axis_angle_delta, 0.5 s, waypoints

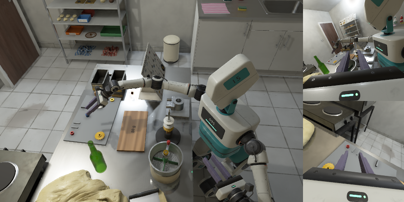R 776 -496 158, 77 -13 -62, -14 -99 2, 43. L 361 230 328, -5 -100 -7, -98 6 -18, 32. Base. Camera 781 549 1210, -29 -63 -72, -90 44 -3

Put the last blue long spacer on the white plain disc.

right position: -0.4 -8.1 -10.0; rotation: 0.05 -0.10 -0.99 18.8
left rotation: -0.05 -0.13 0.99 0.1
base: 0.0 0.0 0.0
